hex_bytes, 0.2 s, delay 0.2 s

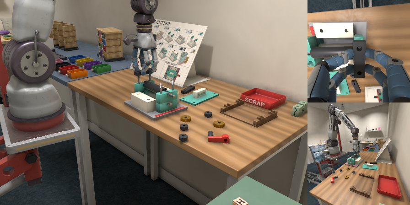R -37 325 1122, -1 100 1, -61 -1 79, 17, tips 19 -15 145, 18 18 146, -18 18 146, -18 -15 145. Base. Camera 1279, 0 38 92, 100 0 0

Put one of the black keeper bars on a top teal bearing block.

7FF7FE843800800800FB9800800800800800800800800800800800800800800800
